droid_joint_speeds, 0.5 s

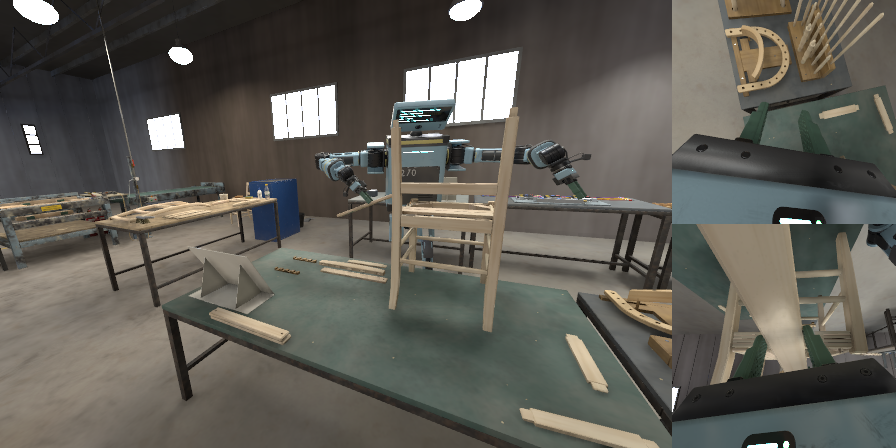R joints 86 93 -94 132 107 -37 -54, 337 -284 1031, 33 64 -69, -94 28 -18, 51. L joints 91 69 -82 85 56 -75 -115, 545 581 1073, 41 41 -82, 71 -70 0, 43. Torso joints 513. Base. Camera 1718 -299 1248, -96 -12 -24, -12 99 -4

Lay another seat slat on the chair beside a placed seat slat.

[0.35, -0.70, 0.15, -0.05, -0.60, -0.37, 1.20, 0.62, 0.01, 0.01, 0.01, 0.01, 0.00, -0.01, 0.00, 0.61, -0.002, 0.000, 0.000, 0.000]
